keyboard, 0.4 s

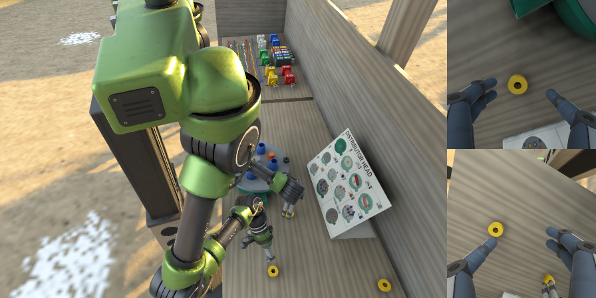R 75 953 377, 1 100 1, -53 -1 85, 80, tips 0 -49 145, 12 48 146, -12 48 146. L 233 1008 580, -1 100 0, 48 1 88, 79, tips 0 49 145, 12 -48 146, -12 -48 147. Base. Camera 1888, -5 72 69, 100 7 0

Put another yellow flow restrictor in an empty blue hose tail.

L> f24 s7 x32 thumb 0 -19 1 index 0 18 0 middle 0 17 0
